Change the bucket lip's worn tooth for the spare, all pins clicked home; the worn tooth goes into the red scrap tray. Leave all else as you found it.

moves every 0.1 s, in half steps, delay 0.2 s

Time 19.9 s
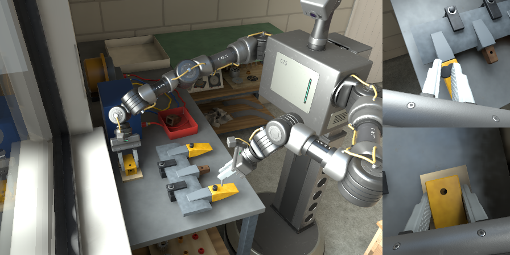C537 R448727487517587453406500466044e501653548 L532695448440579513521500598016e612642392

R500492500500500500490
R501480501500502500500
R507454501500508500500
R516428504500514500500
R536416506500522500500
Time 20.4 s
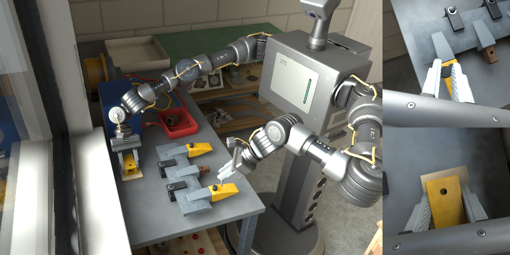C537 R448725487516587453405501468044e499649550 L532695448440579513521500598016e612642392

R553416508500530500500
R570432508500536500500
R581454504500538500500
R589478501500540500500
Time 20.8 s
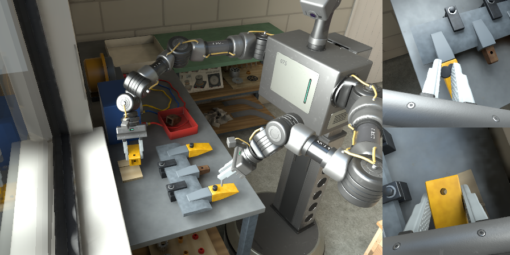C537 R455712487509587451401500483044e493637564 L532695448440579513521500598016e612642392

R591486500500540500500
R593488503500540500500
R593486503500540500500
R592488504500542500500
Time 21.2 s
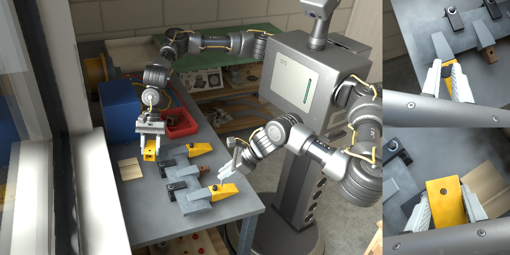C537 R473708488493587451401500513044e490634581 L532695448440579513521500598016e612642392

R592490504500542500500
R592492504500542500500
R593496503501542499500e512480437
R593498503501542499500e519476419
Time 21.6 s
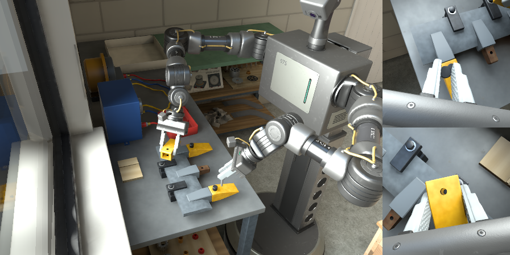C537 R490707488480586454408499539044e490633578 L532695448440579513521500598016e612642392

R592500504501540499500e525472409
R592500504500542500500e540454390
R591502505501542499500e558430376
R592502507501542499500e579416366
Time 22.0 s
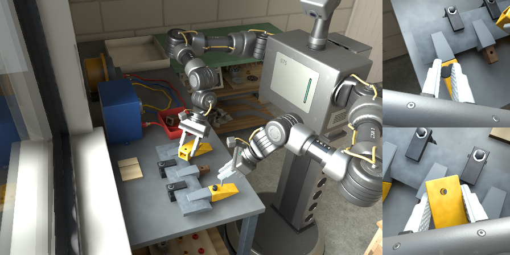C537 R507707489469587461422500562044e494628562 L532695448440579513521500598016e612642392

R591502508501542499500e597418364
R589508507501544501500e614426363
R584516507503544500500e625442373
R572534505501542499500e618474389
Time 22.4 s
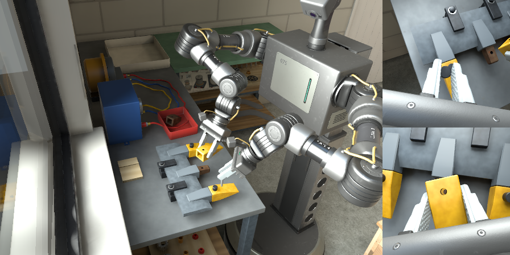C537 R524708489460586470441500581044e511613537 L532695448440579513521500598016e612642392

R554548501500538500500e589512414
R531558499500528500500e553542440
R513558498501520499500e526552464
R499544499e507540484
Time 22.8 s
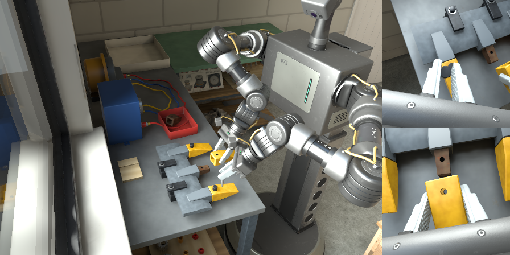C537 R534716489454586481461500592044e526611522 L532695448440579513521500598016e612642392

R496528499e501528493
R497510500e497510500
Re497504500
hold
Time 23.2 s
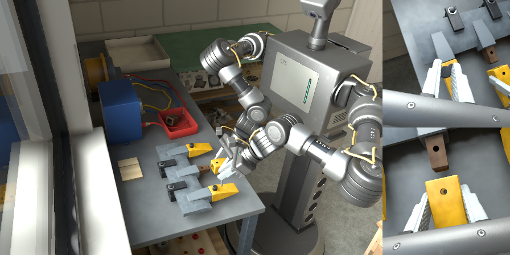C537 R534724489453587484467500594044e530620517 L532695448440579513521500598016e612642392

hold
hold
R496496499499500499500
R490496496500500497500
R479496494
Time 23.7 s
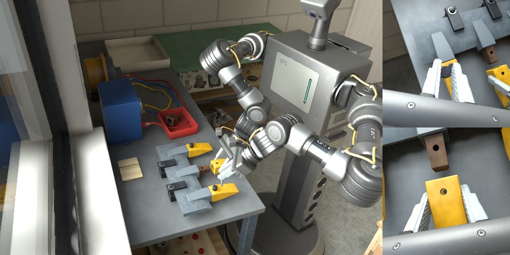C537 R534725489453587484467500594044e529620517 L532695448440579513521500598016e612642392

R470496491500500497500
R466494490
R464494488
R467494488
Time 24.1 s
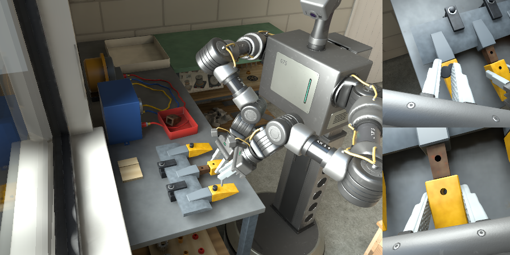C537 R529725487454587484467500594044e526620519 L532695448440579513521500598016e612642392

R467496488
R471496490
R473496491
R481494494e481512515
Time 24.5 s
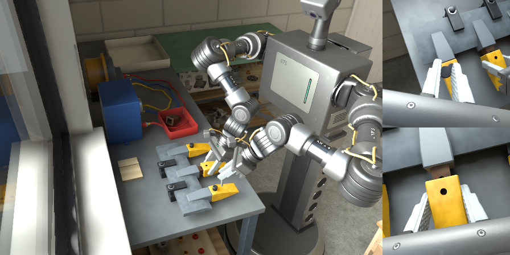C537 R522725485454587484467500594044e521621523 L532695448440579513521500598016e612642392

R489494495e482514513
hold
hold
hold
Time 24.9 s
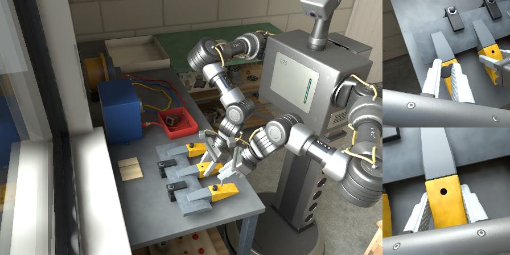C537 R519725484455588484467500594044e519623525 L532695448440579513521500598016e612642392

hold
R497500500500500500522
hold
hold
R500500500
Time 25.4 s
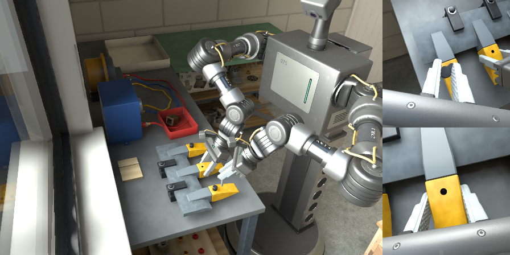C537 R519725484454587484467501594056e518623526 L532695448440579513521500598016e612642392

hold
hold
R503492503
R506482503
R509460505 L496500507
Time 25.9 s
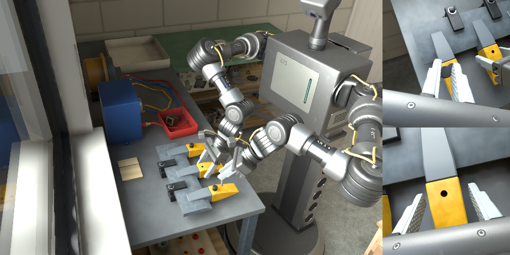C537 R519725483455588484467501594066e518623526 L532695448440579513521500598016e612642392

R512436511 L492502520
R508418521499498501500 L483504542
R494412538499494504500e501408537 L472508565
R478412556497490506504e498396555 L463510583
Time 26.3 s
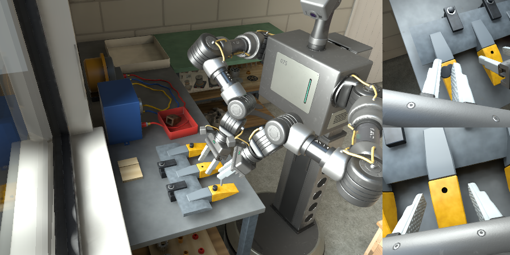C537 R521716485455588483467501594066e518614528 L531695450440579513521500598016e609642394

R466416572497488506500e487402575 L456512593
R457422581497486506507e471422596 L458514595
R453428588497484509500 L459516593
R451434588497484509500 L465518585
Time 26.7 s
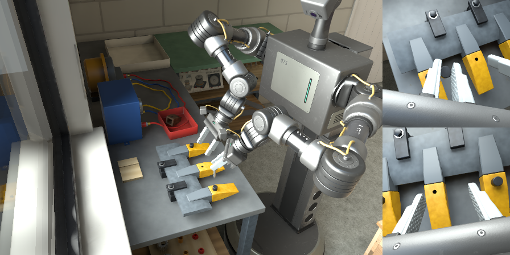C537 R518701493453586480462501592070e518600536 L525697463440579513521500598016e596642401

R455438586497484509500 L473524570e441508557
R461448571496486507500 L480524550
R472460553497490506500 L488520533
R483476530499494504503 L495512517
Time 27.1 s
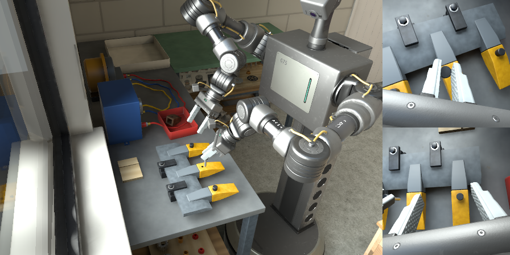C537 R508687512451582472451501587073e509588564 L518701480440579513521500598016e579643415

L499504507
R499498501
hold
hold
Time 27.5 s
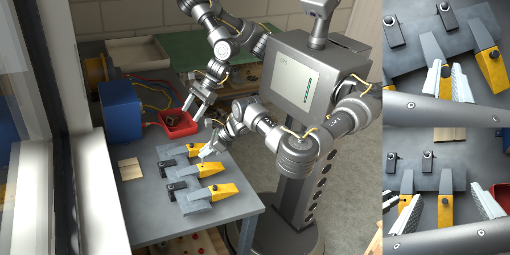C537 R505683517450581469448500585076e507587571 L517703484440579513521500598016e578645417

L500500500
hold
hold
hold
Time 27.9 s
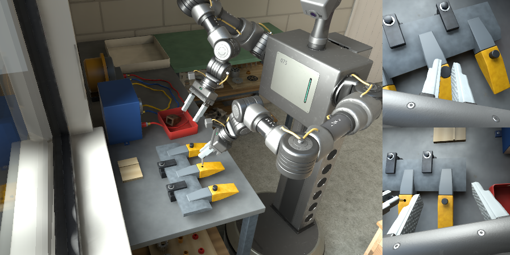C537 R505683518450581469448500585076e507587571 L517704484440579513521500598016e578645417

L500502500
L500506500
L500516500
L500524500
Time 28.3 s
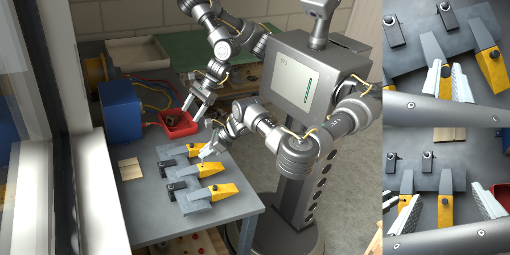C537 R505683517450581469448500585076e507587571 L517704484440579513521500598016e578645417

L500530500
L500530500
L500530500
L500528500
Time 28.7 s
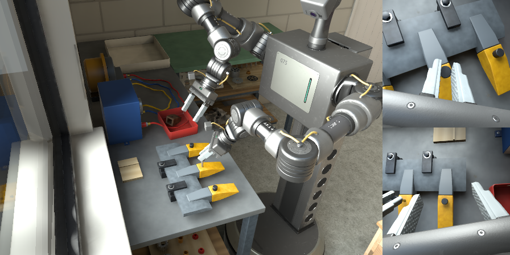C537 R505683517450581469448500585076e507587571 L516708484440579513521500598016e578648417

L500530500
L500530500
L500534500
L499536499
